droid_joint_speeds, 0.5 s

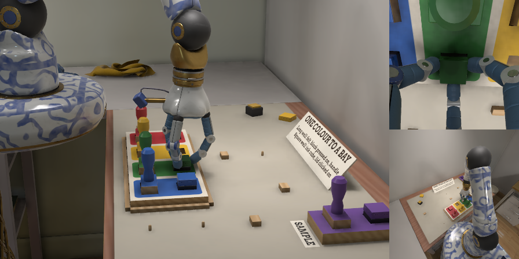R joints 15 37 -24 115 19 34 -113, 384 -242 57, -7 -3 -100, 47 88 -6, 32, tips 0 -27 146, 22 13 146, -17 9 145. Torso joints 530. Base. Camera 267 -1354 507, 12 94 -33, 99 -13 0

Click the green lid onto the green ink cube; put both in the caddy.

[0.00, 0.00, 0.00, 0.00, 0.00, 0.00, 0.00, 0.70, 0.000, -0.012, 0.001, 0.010, 0.005, 0.001, -0.014, 0.007, 0.001, 0.000, 0.000, 0.000, 0.000]
